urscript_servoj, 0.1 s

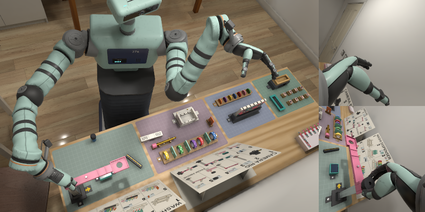R joints 83 52 -40 54 122 -98 -8, 657 -258 259, 0 -2 -100, 57 82 -2, 31, tips 12 17 105, 18 62 105, 3 60 106. L joints 105 8 33 110 -6 -122 99, 492 348 659, 99 -6 -13, -7 -100 -3, 81, tips 13 10 103, 18 -89 104, 3 -89 105. Torso joints 225. Base. Camera 854 -74 1172, -46 19 -87, 13 98 14
servoj([1.4490, 0.9000, -0.6898, 0.9473, 2.1368, -1.7065, -0.1461]) # right
rq_move(156) # right
set_thumb([0.012, 0.017, 0.105]) # right
set_index([0.018, 0.062, 0.105]) # right
set_middle([0.003, 0.060, 0.106]) # right
servoj([1.8342, 0.1364, 0.5816, 1.9157, -0.1000, -2.1310, 1.7274]) # left
rq_move(0) # left
set_thumb([0.013, 0.010, 0.103]) # left
set_index([0.018, -0.089, 0.104]) # left
set_middle([0.003, -0.089, 0.105]) # left
set_torso([0.225])
set_base([0.000, 0.000, 0.0000])

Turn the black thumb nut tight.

servoj([1.4079, 1.0062, -0.7727, 1.2150, 1.8935, -1.4997, 0.3133]) # right
rq_move(211) # right
set_thumb([0.015, 0.042, 0.097]) # right
set_index([0.017, 0.046, 0.101]) # right
set_middle([0.003, 0.053, 0.103]) # right
set_base([0.000, 0.000, -0.0003])
